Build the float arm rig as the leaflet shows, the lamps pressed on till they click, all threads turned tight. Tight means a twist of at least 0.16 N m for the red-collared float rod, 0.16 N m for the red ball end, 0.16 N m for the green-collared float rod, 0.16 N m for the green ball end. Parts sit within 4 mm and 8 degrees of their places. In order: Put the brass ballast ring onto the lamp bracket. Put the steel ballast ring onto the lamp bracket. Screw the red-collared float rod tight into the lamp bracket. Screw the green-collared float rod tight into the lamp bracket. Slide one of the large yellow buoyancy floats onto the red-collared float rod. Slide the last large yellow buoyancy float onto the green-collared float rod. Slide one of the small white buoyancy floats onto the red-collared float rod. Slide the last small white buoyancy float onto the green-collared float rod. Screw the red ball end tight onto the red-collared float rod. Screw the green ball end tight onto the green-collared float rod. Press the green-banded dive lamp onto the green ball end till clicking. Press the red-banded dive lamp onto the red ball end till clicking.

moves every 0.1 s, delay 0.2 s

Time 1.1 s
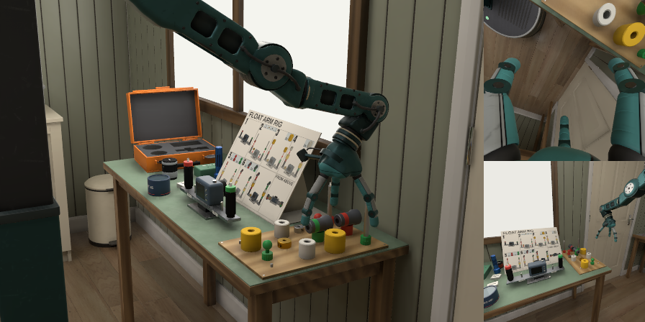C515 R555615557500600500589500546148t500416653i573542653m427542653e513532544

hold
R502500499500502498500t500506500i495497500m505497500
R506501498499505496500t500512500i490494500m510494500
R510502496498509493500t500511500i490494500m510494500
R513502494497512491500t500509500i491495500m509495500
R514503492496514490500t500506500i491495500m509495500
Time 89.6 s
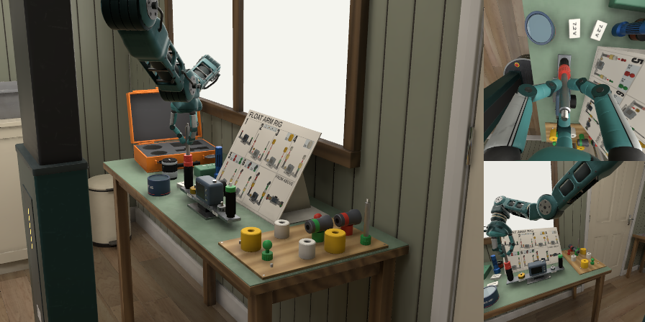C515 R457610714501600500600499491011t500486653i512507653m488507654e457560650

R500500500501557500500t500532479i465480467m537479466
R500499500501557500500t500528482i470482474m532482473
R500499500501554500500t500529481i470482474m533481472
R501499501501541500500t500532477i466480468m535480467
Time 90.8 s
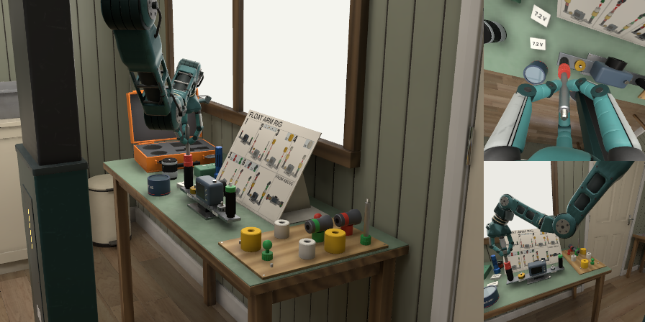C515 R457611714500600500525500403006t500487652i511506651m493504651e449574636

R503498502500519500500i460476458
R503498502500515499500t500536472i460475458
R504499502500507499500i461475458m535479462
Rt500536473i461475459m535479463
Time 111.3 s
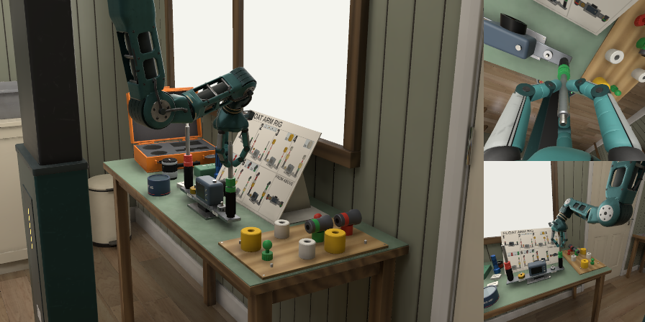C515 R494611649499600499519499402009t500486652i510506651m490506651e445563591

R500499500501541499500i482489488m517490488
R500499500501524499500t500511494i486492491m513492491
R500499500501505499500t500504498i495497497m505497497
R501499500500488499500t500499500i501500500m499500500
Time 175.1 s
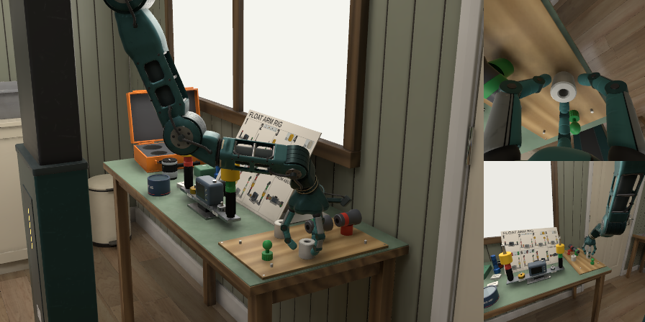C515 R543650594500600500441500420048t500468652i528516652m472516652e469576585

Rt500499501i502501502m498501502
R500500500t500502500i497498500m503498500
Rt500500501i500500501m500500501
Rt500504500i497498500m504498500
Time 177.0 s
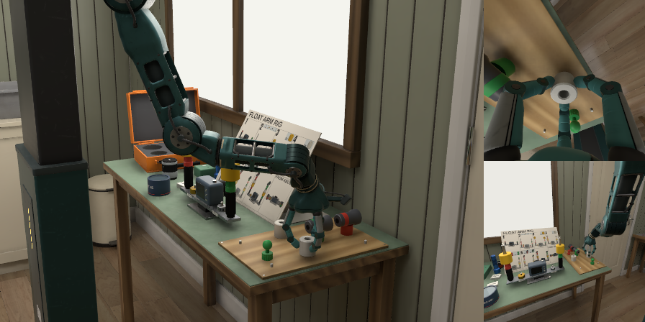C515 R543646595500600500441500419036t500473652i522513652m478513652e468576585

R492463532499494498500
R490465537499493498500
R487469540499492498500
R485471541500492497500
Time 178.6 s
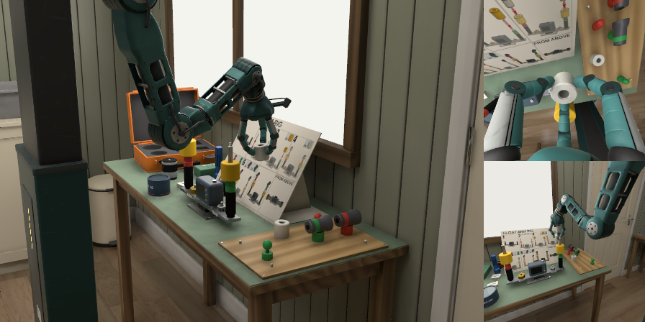C515 R512602660511599503480505402036t500473652i522513652m478513652e459577603

R468486539501493502500
R467487538500493502500
R466488538500493502500
R465488538500493502500
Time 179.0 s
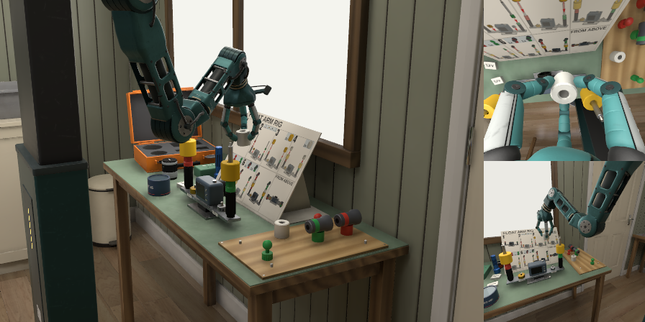C515 R499596677509600504490505401036t500473652i522513652m478513652e459575612

R464488537500493502500
R463488535499493503500
R461488533499493503500
R460488532499494502500
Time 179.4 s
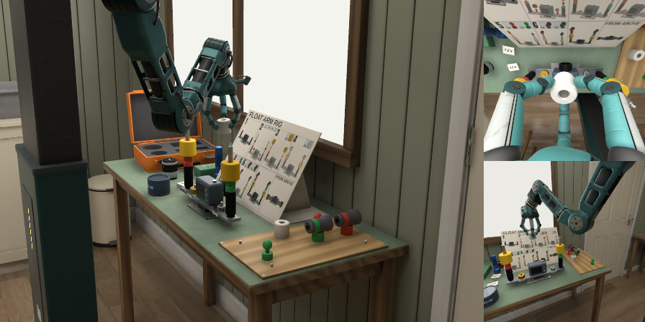C515 R483591693505600504500504400036t500473652i522513652m478513652e457571624

R459489530498494502500
R459489528498494502500
R463490523499495502500
R470492517499496502500
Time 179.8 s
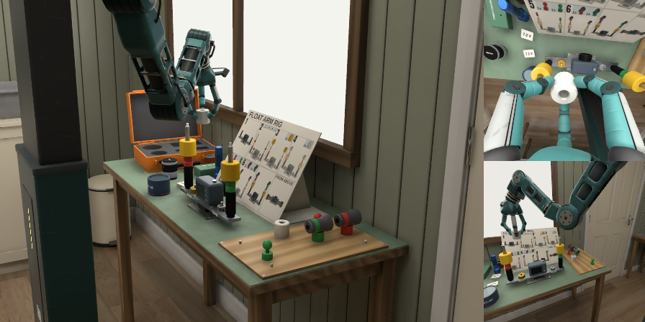C515 R466586706502600501510501400036t500473652i522513652m478513652e452565635

R479495511
R487497507500498501500
R492499504
R495500503
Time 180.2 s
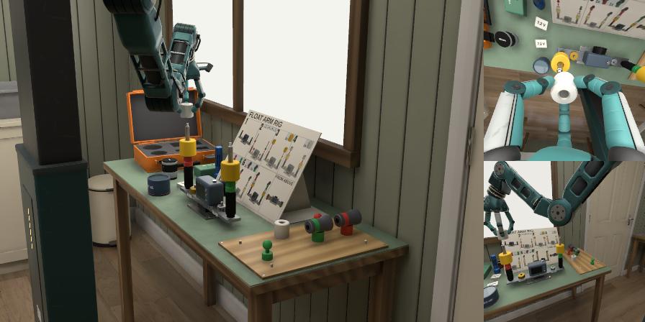C515 R456584712501600500514500401036t500473652i522513652m478513652e449562640

hold
hold
hold
R503505501
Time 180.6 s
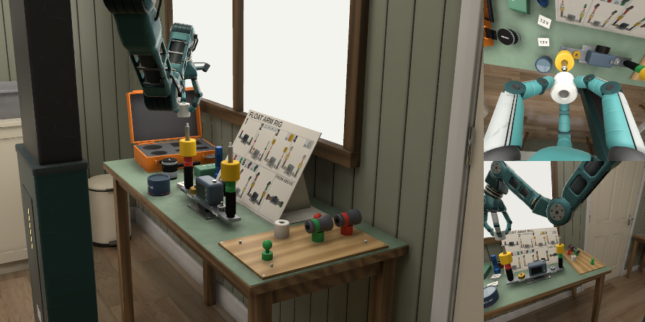C515 R455584713500600500514500401036t500473652i522513652m478513652e448562640

R505509503500499499500
R505512504
R504512505501500499500
R503513503
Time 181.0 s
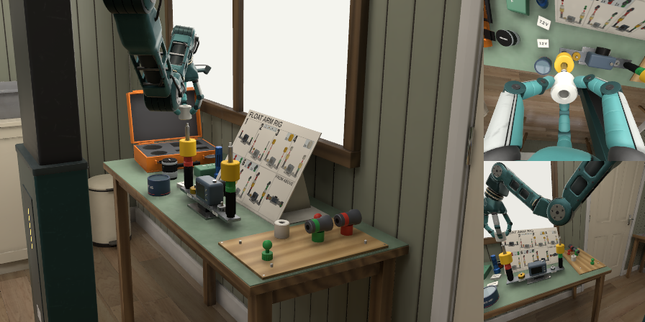C515 R456587714501600500515500401036t500473652i522513652m478513652e449562640

R501514500t500509497i488493495m513492494
R500517499
R500520500
R500521500
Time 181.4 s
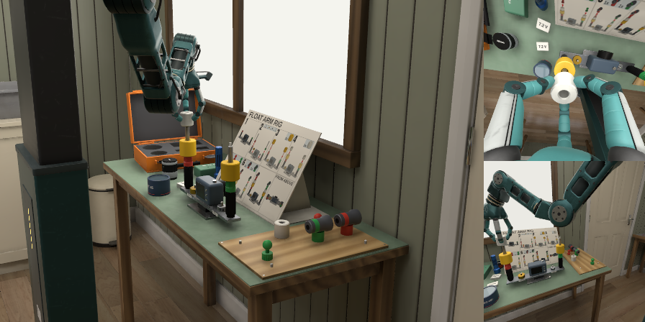C515 R457593715501600500515500401036t500473652i522513652m478513652e449564638

R500521500
R500517500
R500511500
R500507500
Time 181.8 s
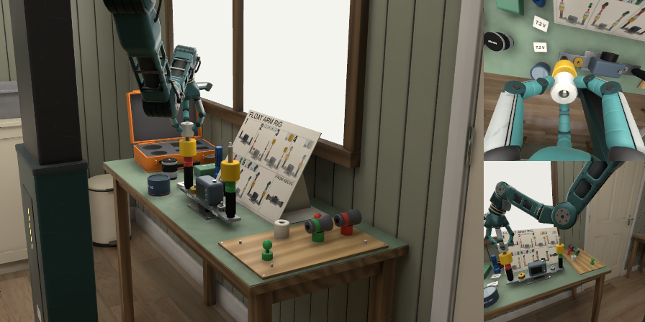C515 R457602715502600500515500401036t500473652i522513652m478513652e448565635

R500504500t500507498i491495497m510494496
R500502500t500502499i497498499m503498499
R500501500t500499500i501500500m499500500
Rt500499500m499501500
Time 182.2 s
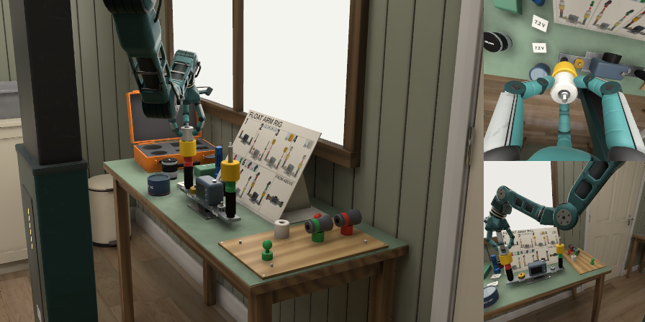C515 R457604715501600501515501401038t500472652i523513652m477513652e448566635

Rt500498500i501501500m498501500
Rt500498500i502501500m498501500
Rt500495500i505503500m495503500
Rm495503500
Ri504502500
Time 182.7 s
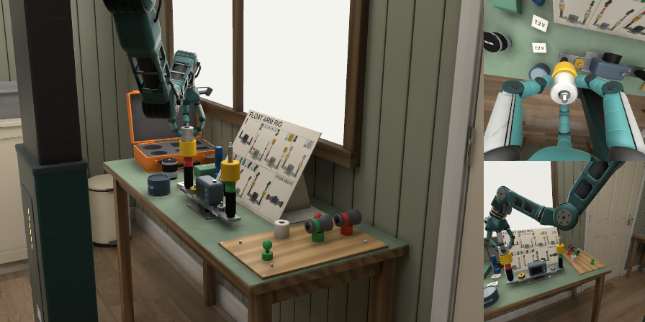C515 R457604715501600501515500401044t500469652i526515652m474515652e448566635

Rt500498500
hold
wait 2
R500489500
R500478500i501500500m499500500
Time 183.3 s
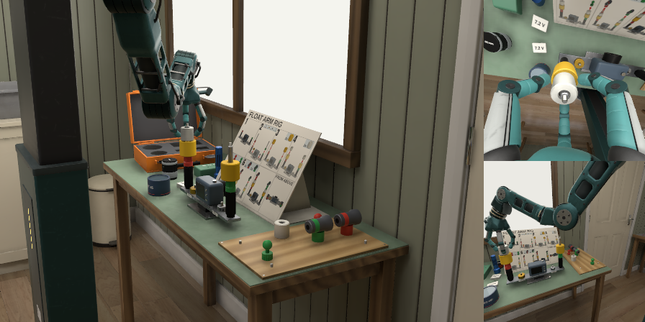C515 R457604715502600501515500401052t500465652i529517652m470517652e448566635

R503473499
R507475496499499499500
R518481491497498498500
R530489486495498497500
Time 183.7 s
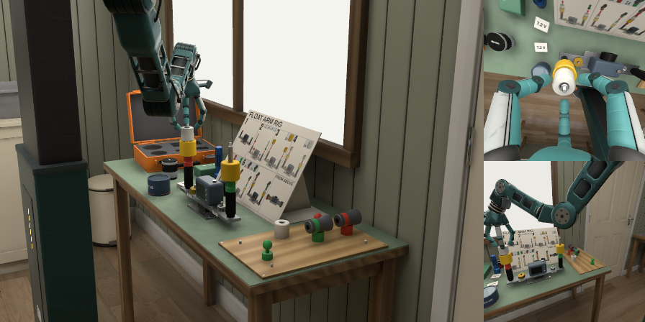C515 R458595714502600501515501401053t500465652i530517652m470517652e449564637

R539497481494497497500
R544503478494495497500
R545508475493495497500
R544511474493495497500
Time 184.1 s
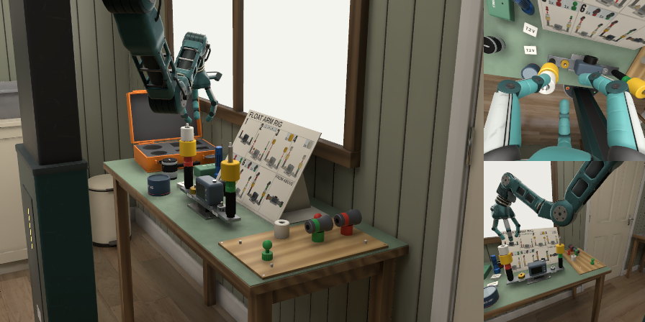C515 R471592707506600494519493402053t500465652i530517652m470517652e456563637

R542513473494494498500
R541514471495494498500
R540516469495494499500
R538517468495494500500
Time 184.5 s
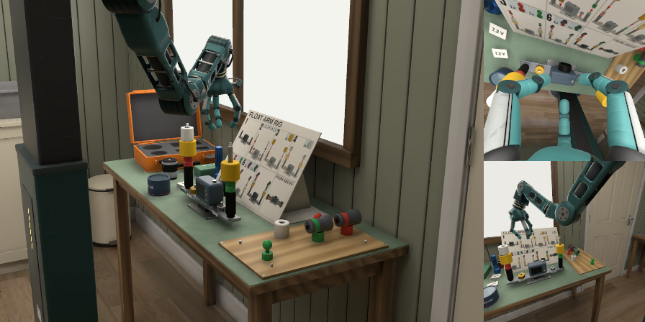C515 R490596696510599486527484405053t500465652i530517652m470517652e463564632

R537517467495494500500
R535517466496494501500
R533519465497493502500
R531520463498493502500
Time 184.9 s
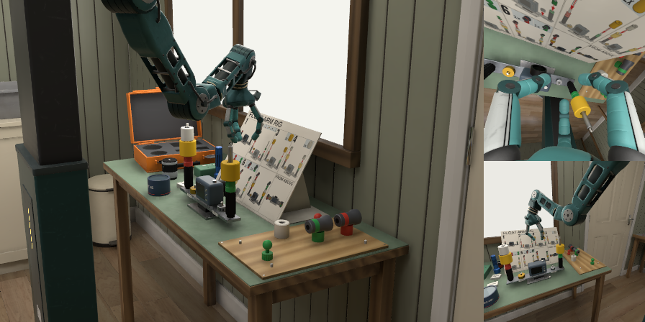C515 R504603684512597481534478409053t500465652i530517652m470517652e468565628

R528521462499493502500
R526522461500493503500
R523523459501493504500
R521524458502494504500
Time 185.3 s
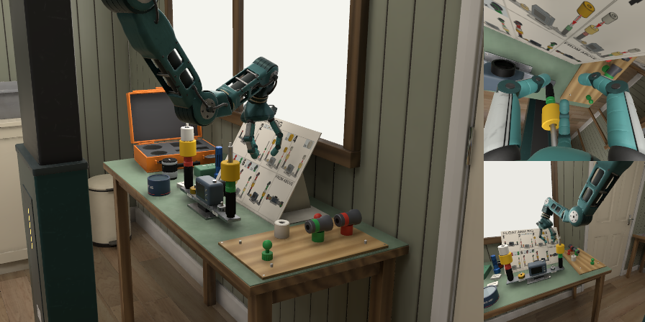C515 R517611668511597479544477413053t500465652i530517652m470517652e473567620

R518525458503494504500
R515526457504493504500
R511527456506493504500
R508528458507495504500
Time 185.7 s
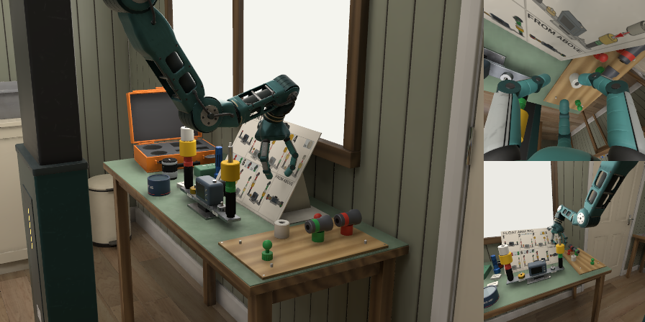C515 R527623648506599484555484418053t500465652i530517652m470517652e477570608

R504525464507496503500
R502520472507497502500
R500514481505498502500
R499510489503499501500
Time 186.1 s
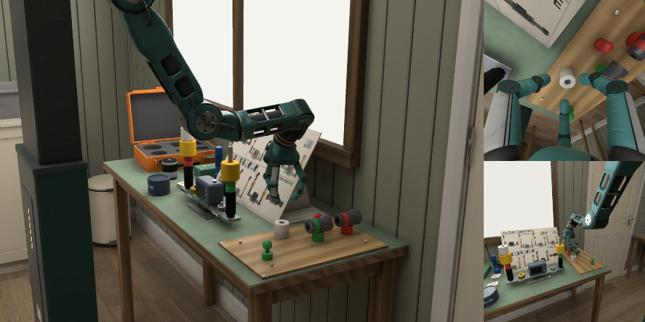C515 R529634632502600495561495421053t500465652i530517652m470517652e477572599

R500506494502499500500
R500504497
R500502499
hold
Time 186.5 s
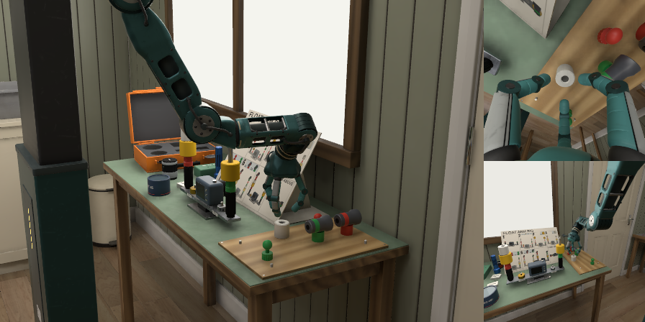C515 R529638627500600500563500422053t500465652i530517652m470517652e477572597

hold
hold
R500509499
R500518498
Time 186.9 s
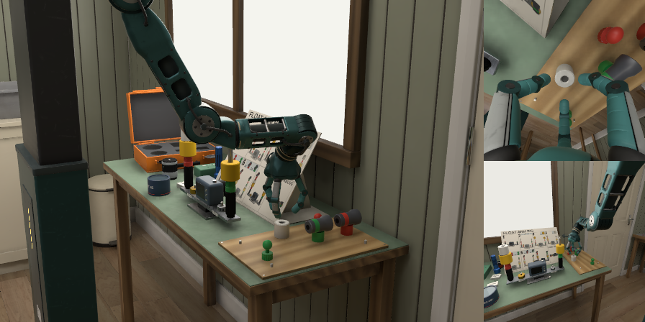C515 R529638627500600500563500422053t500465652i530517652m470517652e477572597

R501522499
R501521500500501500500
R500516500
R500511500t500502500i498499500m502499500
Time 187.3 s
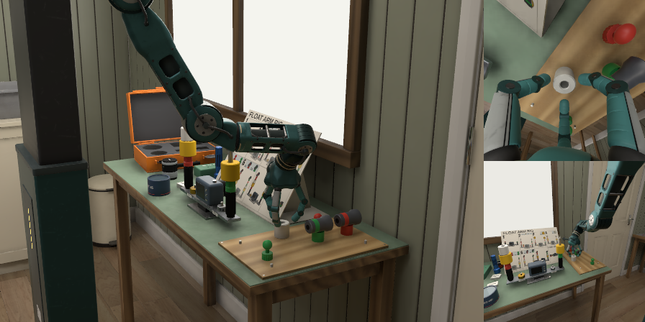C515 R529646627500600500562500422053t500465652i530517652m470517652e479571597

R500507500t500501500
R500504500t500505499i493496498m507496498
R500502500t500500501i500500501m500500501
Rt500504499i496498499m504497499
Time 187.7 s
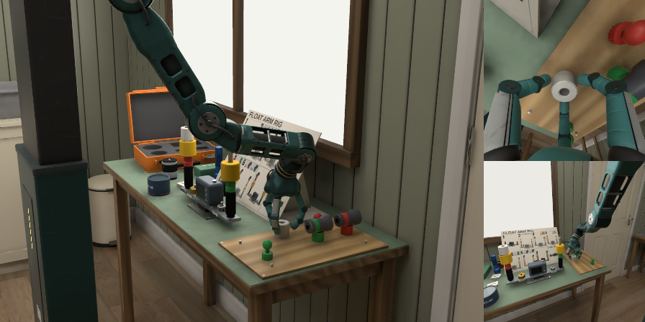C515 R529650627500600500562500422048t500467652i528516652m472516652e480570597

Rt500500501i501501501m499500501
Rt500503499i496498499m504498499
Rt500500501i500500501m501500501
Rt500504501i497498501m503498501
Rt500504501i497498501m503498501
Rt500505500i496498500m504497500
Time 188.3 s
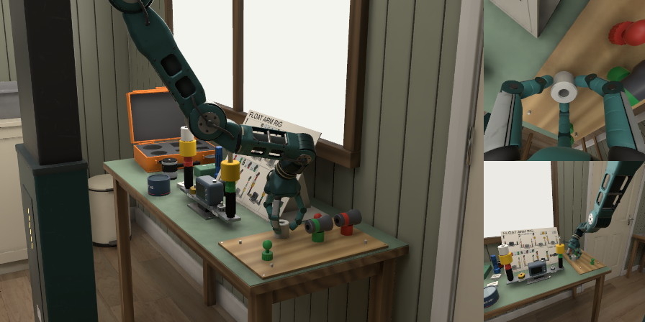C515 R529650627500600500562500421041t500470653i525514652m476514653e480570597

Rt500503499i497498499m503498499
Rt500507497i492495496m509495496
Rt500511495i487492493m514492493
Rt500512495i486492493m515492493
hold
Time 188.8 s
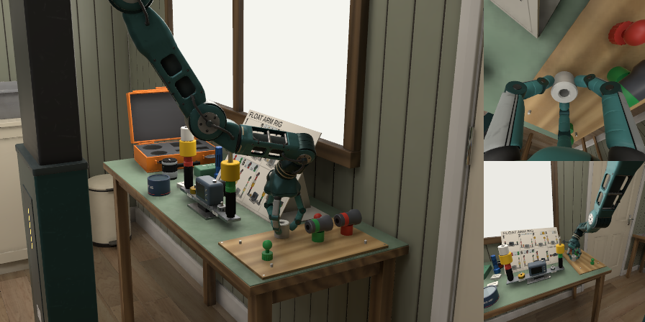C515 R529650627500600500562500421037t500473653i523513652m477513653e480570597

hold
R502490500
R504478501500501498500
R508465503500504495500
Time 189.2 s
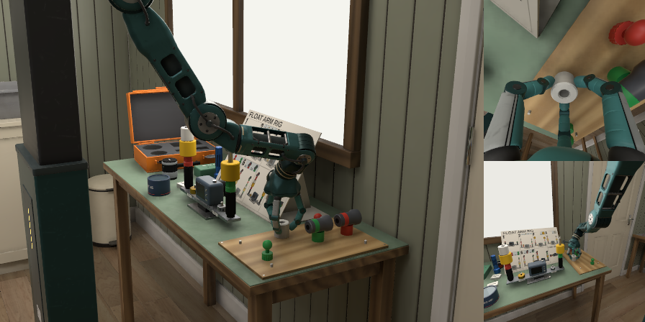C515 R529649627500600500562500421036t500474652i523513652m478513652e479570597

R509456505499507493500
R505450506498510492500
R498447507497512493500
R491447508496514494500
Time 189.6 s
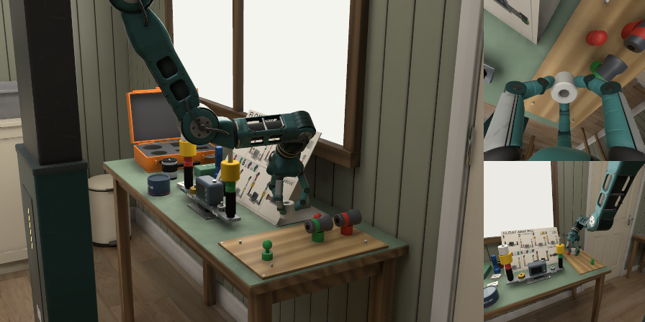C515 R533631628509600498554493416036t500474652i523513652m478513652e473573597

R485449508495516495500
R478454509496518496500
R474458510498519497500
R472464511499519499500
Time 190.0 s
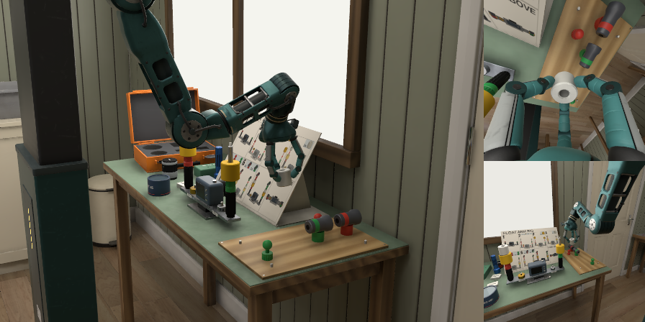C515 R527609632516598489533485407036t500474652i523513652m478513652e467576598

R471468511501519500500
R469473512502519501500
R469476512503519502500
R469478513504519502500
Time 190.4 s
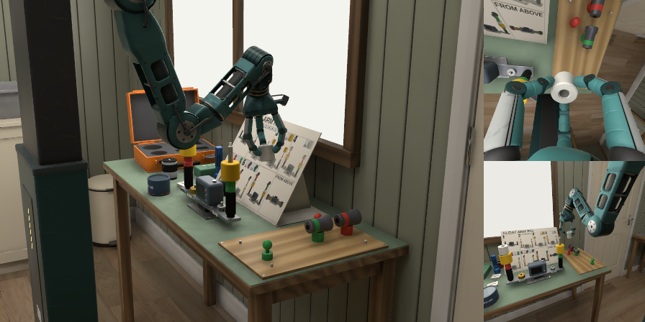C515 R514595636514598486506485401036t500474652i523513652m478513652e463577600

R469480514506518503500
R469483515507517504500
R471486515507517504500
R475489513506515504500
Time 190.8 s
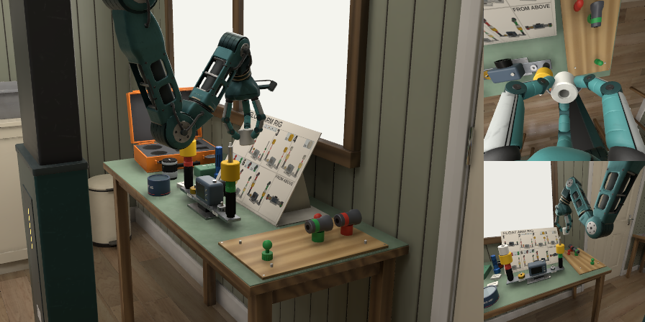C515 R501587643507599491480493402036t500474652i523513652m478513652e459577602

R480492511505512504500
R486495508504508503500
R491498505503505502500
R495501503
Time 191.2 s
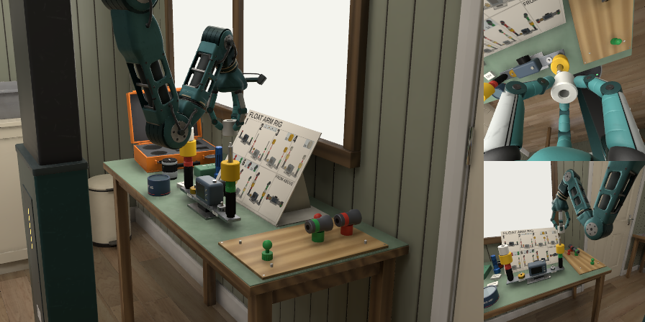C515 R492583648501600498463499407036t500474652i523513652m478513652e456578603

R497502502501501501500
hold
hold
hold
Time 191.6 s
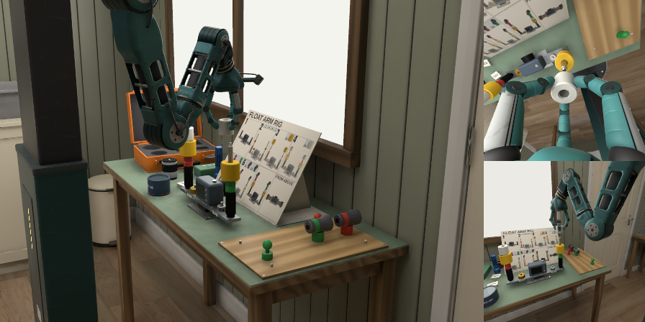C515 R490584649500600500460500408036t500474652i523513652m478513652e455578603

R504507501500500499500
R508514502500500498500
R507518501
R504518500
R501520500
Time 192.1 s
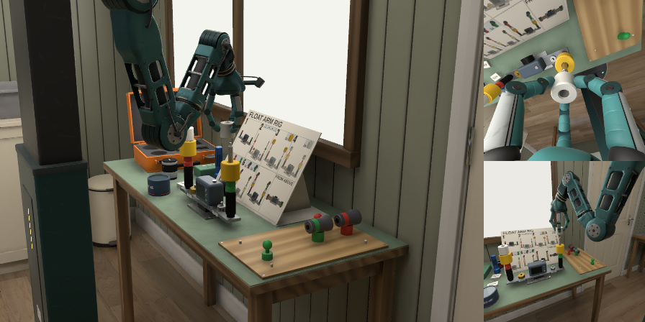C515 R492587649501600500460501408036t500474652i523513652m478513652e453579600

R500521500
R499522500
R499521500
R499517500
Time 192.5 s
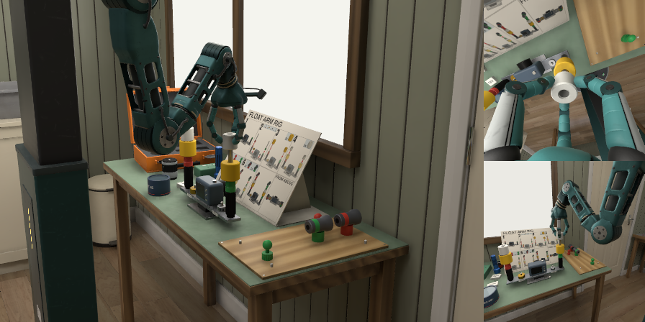C515 R493596649501600500460501408036t500474652i523513652m478513652e449580596

R499512500
R499507501
R499505501t500508497i490494496m510494495
Rt500503499i496498499m504498499
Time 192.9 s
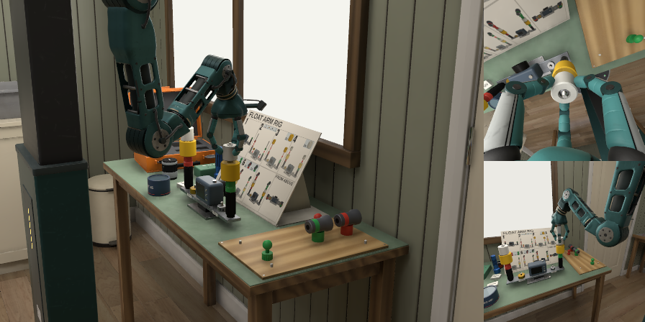C515 R493602649501600500460501408036t500474652i523513652m478513652e446580593

Rt500499500i501500500m499500500
Rt500499500m499501500
Rt500498500i501501500m498501500
R500500500t500498500i501501500m498501500
Rt500494500i504502500m494503500
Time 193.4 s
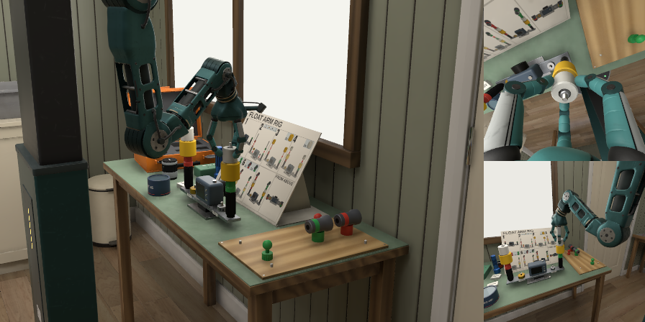C515 R493603649501600500460501408040t500472652i525514652m477514652e446580593

Ri505503500
Ri504502500
Rm498501500
hold
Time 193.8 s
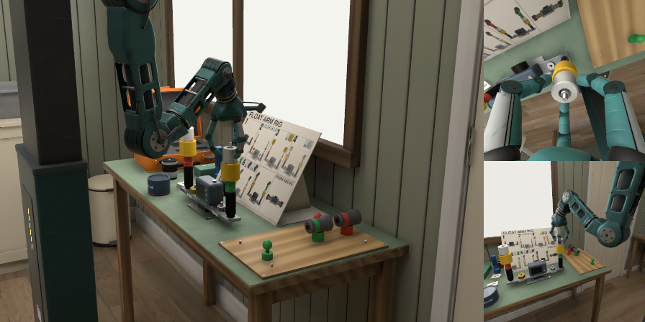C515 R493603649501600500460501408050t500466653i529517652m472516652e446580593

hold
R500489500
R500478499t500503500i497499500m502499500
R501474498500500499500t500505500i496497500m504498500
R504477495t500505500
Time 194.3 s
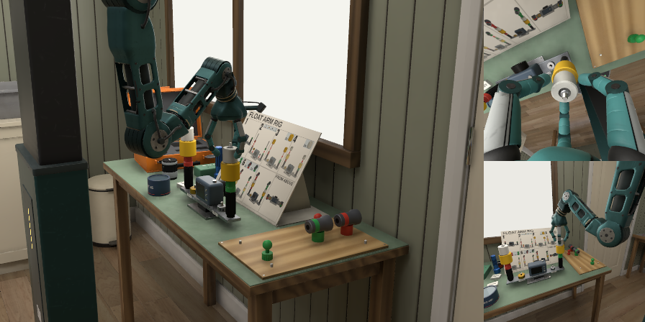C515 R493600649502600500460501408052t500466653i530517653m471517652e447580595

R510484487501500497500t500501500i499499500m501499500
R518491481501499495500t500505498i494497498m506497498
R529502481500498496500t500501500i498499500m502499500
R539510486499498496500t500503499i496498499m503498499
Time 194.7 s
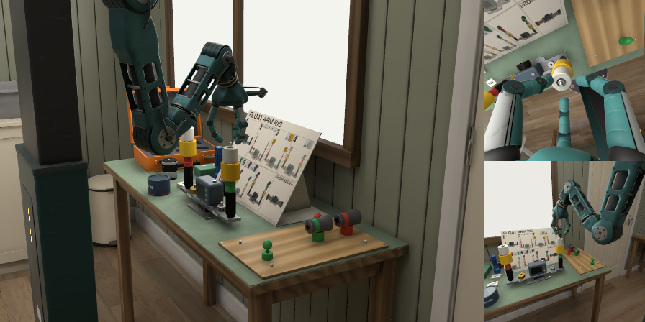C515 R496592645505600501461503408044t500470652i526515652m474515652e450580596

R546516493t500506499i493496498m507496498
R549520498499499499500t500499501i501500501m499500501
R549522500499499501500
R548522500499499501500t500496501
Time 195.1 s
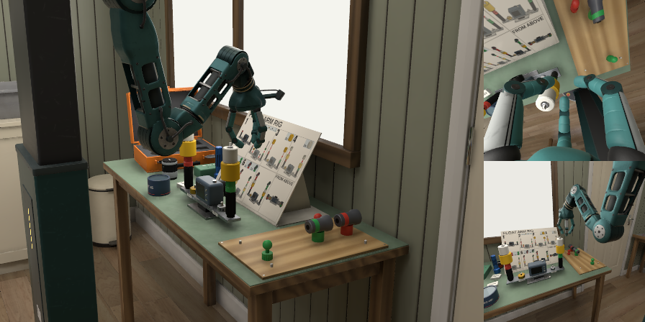C515 R513597640509600501463504407031t500476651i520512651m480512651e457579597

R548523500499499502500
R547525500499499502500
R546527499500499503500
R544530498500499503500
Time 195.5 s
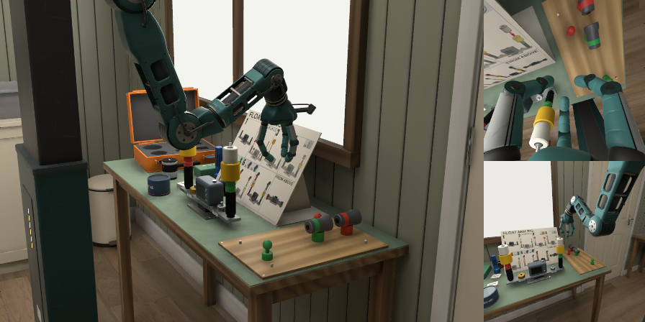C515 R533606640506600499464501407039t500472652i524514653m476514653e470574600

R539535497501500502500
R531538497501500502500
R519536498
R509529499
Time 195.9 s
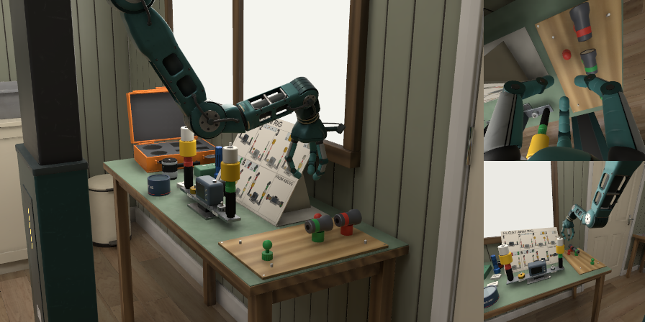C515 R551620639501600499465500406040t500472652i524514653m476514653e483568601

R502517500
hold
R499500500500501500500
R499500500
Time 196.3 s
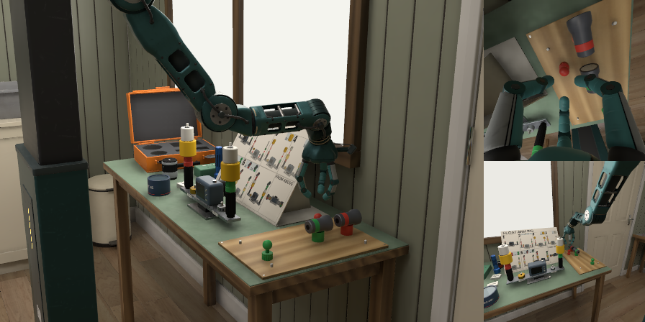C515 R555630638500600500465500406040t500472652i524514653m476514653e486566602

R500500500500500500500
R500501500
R500506500e500506500
R500513500e500514500
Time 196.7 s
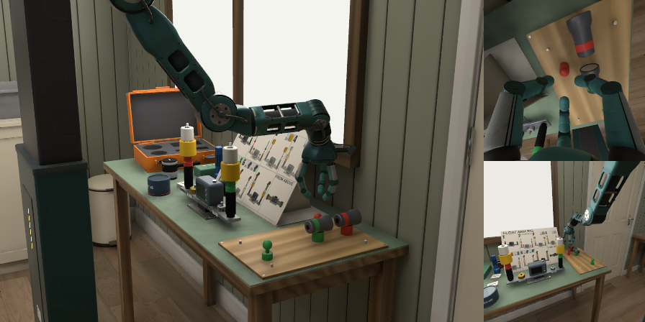C515 R555630638500600500465500407040t500472652i524514653m476514653e486566602

R500519500e500520500
R500519500e500521500
R500515500e500516500
hold
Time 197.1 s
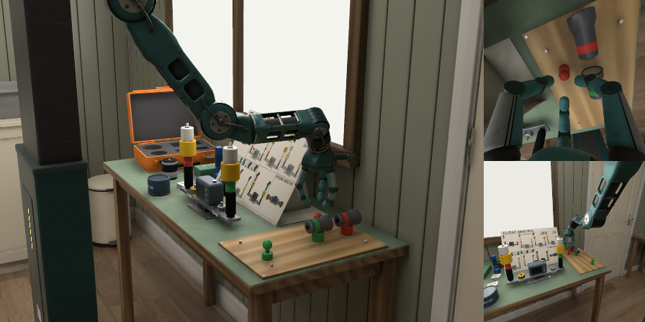C515 R555637638500600500465500407040t500472652i524514653m476514653e486573602

hold
hold
hold
hold
